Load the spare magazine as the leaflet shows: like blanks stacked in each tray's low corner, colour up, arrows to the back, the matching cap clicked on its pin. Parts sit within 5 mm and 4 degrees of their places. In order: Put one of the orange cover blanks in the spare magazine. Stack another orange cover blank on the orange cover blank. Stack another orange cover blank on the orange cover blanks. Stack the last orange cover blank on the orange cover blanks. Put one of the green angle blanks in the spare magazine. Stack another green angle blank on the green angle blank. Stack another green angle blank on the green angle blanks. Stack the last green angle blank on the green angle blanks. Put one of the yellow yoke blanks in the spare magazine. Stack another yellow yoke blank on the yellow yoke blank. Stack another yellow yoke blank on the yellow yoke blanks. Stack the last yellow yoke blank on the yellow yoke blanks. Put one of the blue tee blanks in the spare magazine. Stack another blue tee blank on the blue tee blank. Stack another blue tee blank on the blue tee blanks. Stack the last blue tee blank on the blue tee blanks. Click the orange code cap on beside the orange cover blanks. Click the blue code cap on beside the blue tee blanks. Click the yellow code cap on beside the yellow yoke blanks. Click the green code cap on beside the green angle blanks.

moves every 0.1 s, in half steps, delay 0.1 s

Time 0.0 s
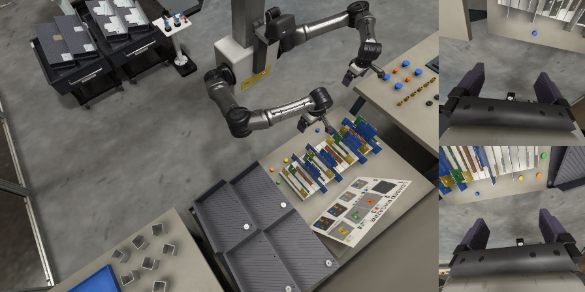C563 R579747398500600500418500443094e500715384 L645753464500600500418500443094e657721544

hold
R500494500 L500494500
R500480500e500482500 L500480500e500482500
R500464500e500464500 L500464500e500464500
R500452500e500452500 L500452500e500452500
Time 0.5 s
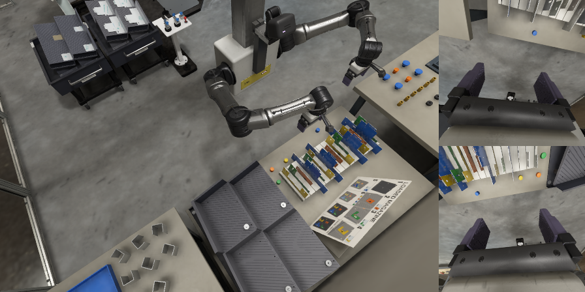C563 R579744398500600500418500443094e500714384 L645750464500600500418500443094e657720543

R500454498e500454500 L502454500e500454500
R500460500e500458500 L500460500e500456500
R500476500e500470498 L500476500e500470500
hold
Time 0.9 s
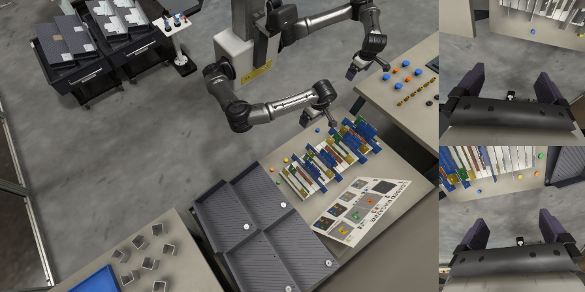C563 R579735398500600500418500443094e500703384 L645741464500600500418500443094e657709544

hold
hold
hold
hold
B500498497
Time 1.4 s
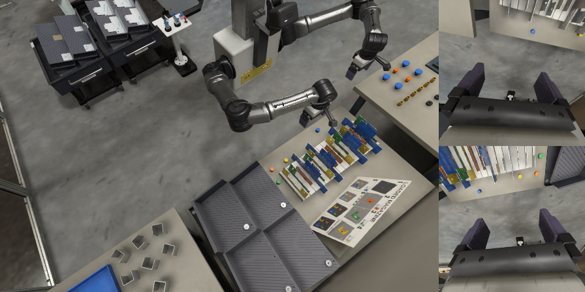C563 R579735398500600500418500443094e500703384 L645741464500600500418500443094e657709544

B500492490
B500483478
B500474466
B500465454
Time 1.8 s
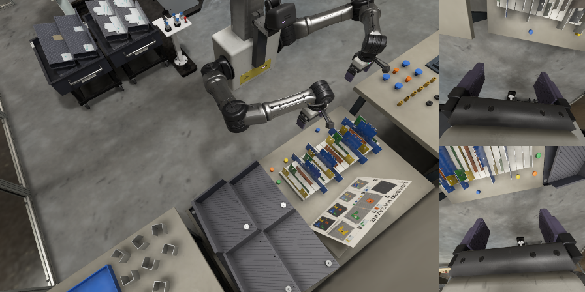C563 R572735393500600500415500447094e488703382 L640741457500600500415500447094e654709532

B502456444
B504449435
B507443429
B511439423
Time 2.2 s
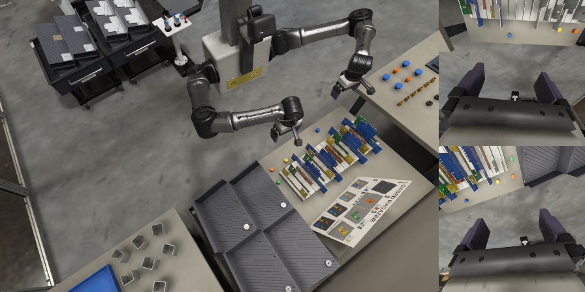C563 R542735377500600500409500459094e461703377 L619741430500600500409500459094e645709506

B515436419
B518436417
B522437417
B525440419
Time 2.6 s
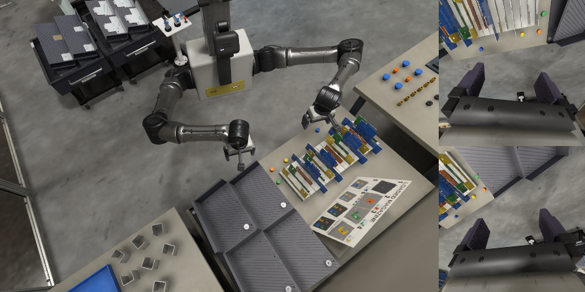C563 R492735355500600500402500481094e413703374 L578741390500600500402500481094e621709458

B527444423
B528450428
B528457436
B526465444
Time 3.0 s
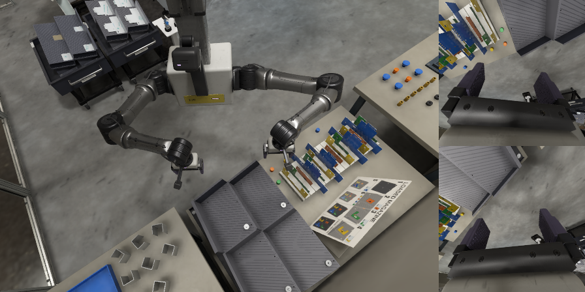C563 R441735340500600500400500503094e369703376 L533741355500600500400500503094e590709412

R504500502 B522472454
B516480465
B511487476
B506494489
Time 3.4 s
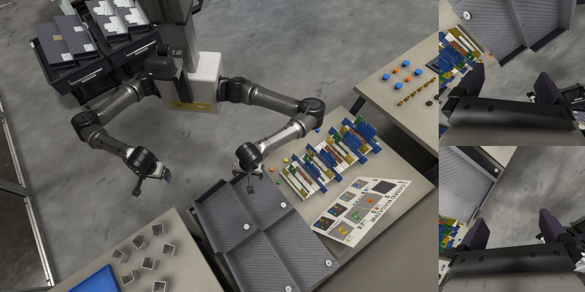C563 R411735334500600500401500516094e344703380 L504741336500600500401500516094e569709385

hold
hold
hold
hold
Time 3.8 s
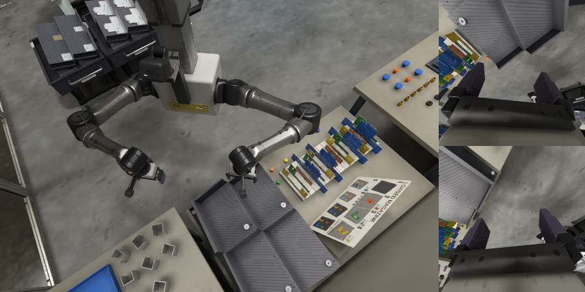C563 R407735334500600500402500518094e341703381 L501741334500600500402500518094e566709382

hold
hold
hold
R492500505 L515514509498496500460
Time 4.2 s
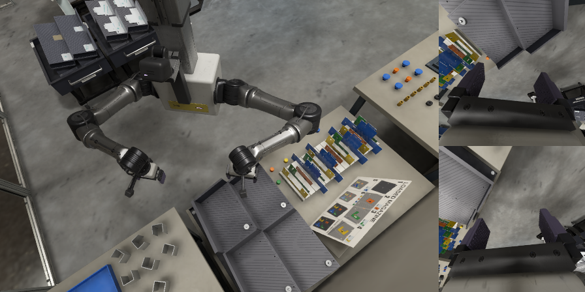C563 R407735334500600500402500518094e341703381 L500741334500600500402500518094e566709382

R481500510 L532530519496490500460
R469500517 L551548532496486500460
R462500521 L564558539494482499500
R452500524 L572566542494480499500
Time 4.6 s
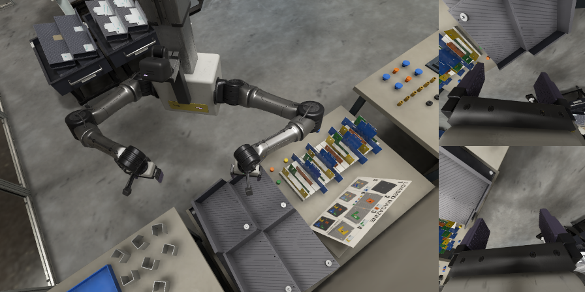C563 R404735336500600500402500518094e338703382 L506746338500600498401500513094e571713387

R444500529 L574568544494478499460
R437500534 L574568544494478499460
R429500536 L574568544492478499460
R423500539e434502554 L574568544492478499460
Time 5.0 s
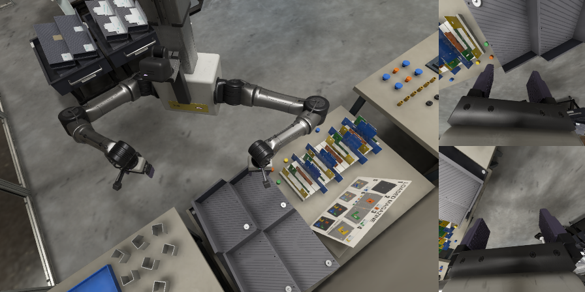C563 R393735341500600500402500518094e327704388 L521760346502600493400501498059e582726403

R417500543e433504560 L574568544494478499467
R416500545 L574568544494478499500
R414500546 L574568544492478499500
R412500546 L574568544492480499500e507556604
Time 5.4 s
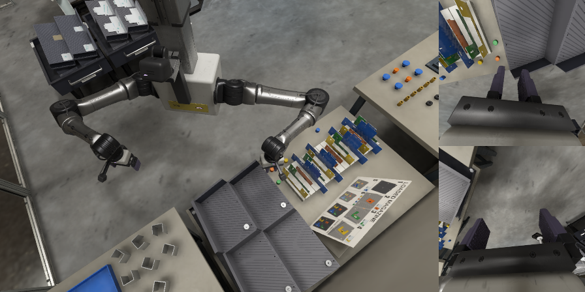C563 R374735351500600499402500518094e310707403 L538776356504599487402501480019e588740428

R412500546 L574568546494480499500e501554604
R413500544 L574566544494478499500e495548601
R415500541 L576568544494478499500e488538597
R421500541 L576568544492478499500e484530596
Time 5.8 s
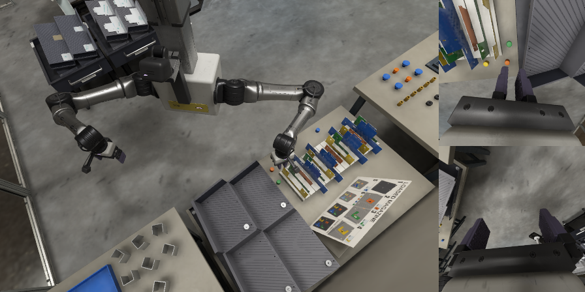C563 R356735360500600500402500518094e299711418 L553790366507598483406500465017e587750448

R425500539 L576568544492478499500e480530590
R433500536 L574568546492478499500e475530582
R438498531 L572568542492480499500e474526571
R448500527 L563576533494482499500e480518552
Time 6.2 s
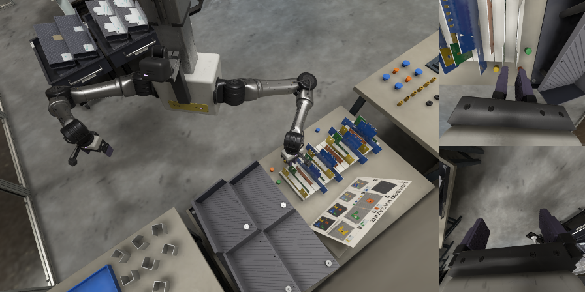C563 R343735367500600500402501518094e294714428 L567802373510597479412499453017e584755462

R456500522 L552580524496486498500e485520531
R467500515 L533570511498492500500e491518513
R475500510 L516554503498496500500
R486500505 L506530497
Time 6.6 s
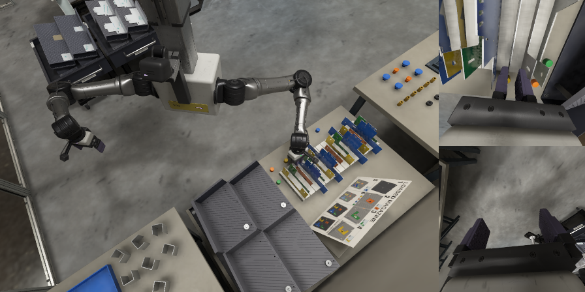C563 R333735372500600500402500518094e291717437 L578819379512597478417497444017e580759469

hold
L500500500
hold
L500502500
L500512498
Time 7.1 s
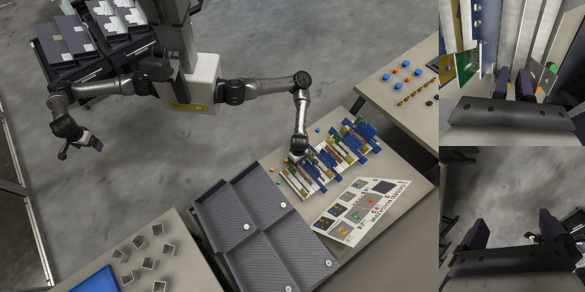C563 R332735372500600500402500518094e290717437 L578822379512597477417497444017e580760469

L501524494
L501528494
L501526494500500500483
L502518496
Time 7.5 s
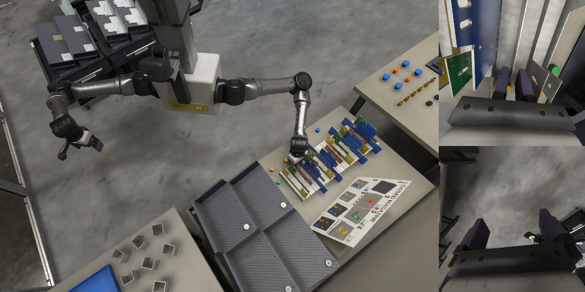C563 R332735372500600500402500518094e290717437 L579825378512597477417497444017e581760467

hold
L500502500e498506498
Le496508504
hold
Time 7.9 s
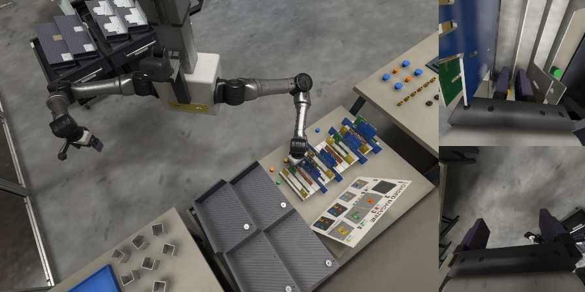C563 R332735372500600500402500518094e290717437 L579828377512597477417497444007e581761466

hold
hold
hold
L497478506
L495452510
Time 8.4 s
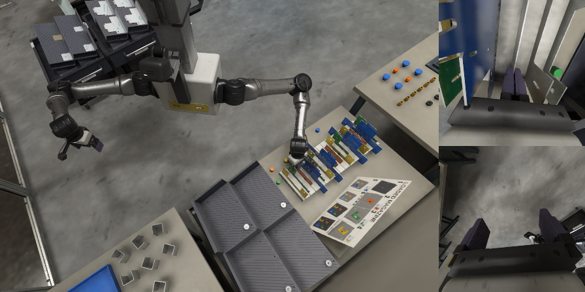C563 R332735372500600500402500518094e290717437 L579828377512597477417497444001e581761467

L495426512e496486522
L495412508e496488520
L496398500e501482512
L497390488e508478495
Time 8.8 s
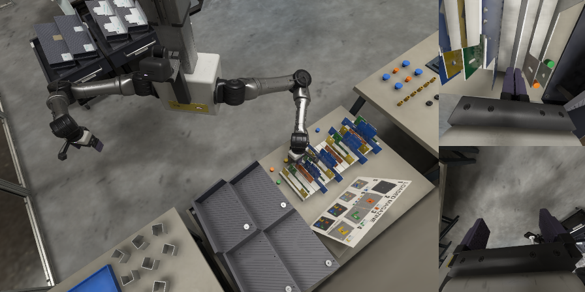C563 R332735372500600500402500518094e290717437 L577812380512597477417497444001e580757471

L493394462496502504500e515482469
L486408433493506507500e521488442
L480434407489508509500e525488420
L477458392487508511500e526480409
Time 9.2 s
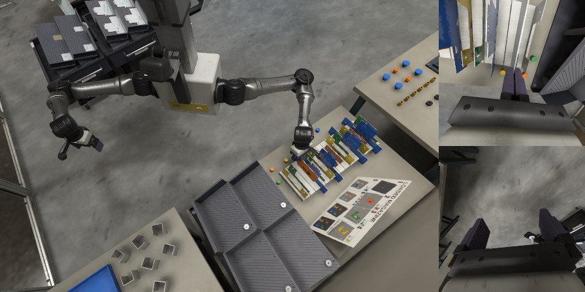C563 R332735373500600500402500518094e290717437 L576794373509596475416494446001e583755465

L476476384487508513500e521480400
L476482382485510513500
L474484380485510513500
L474486380485510513500
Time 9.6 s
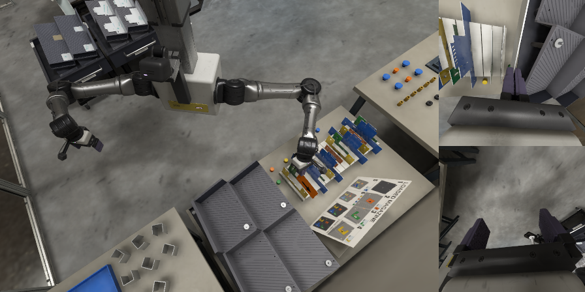C563 R332735372500600500402500518094e290717437 L570787347498594465414480453001e588748441

L474484380485510513500
L474486382485510513500
L474486382485508511500
L474490382485508511500
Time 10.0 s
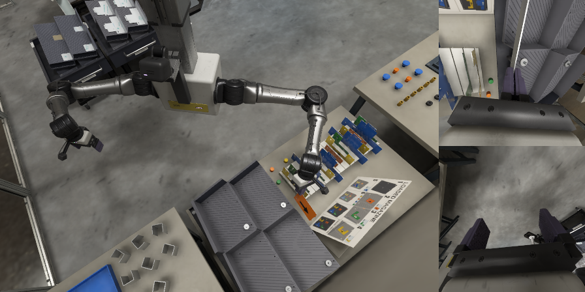C563 R332735372500600500402500518094e290717437 L566784326487590458413469460001e588740425

L468506386485508513500
L463526393485510513500
L458554409487508511500
L456576428489506509500
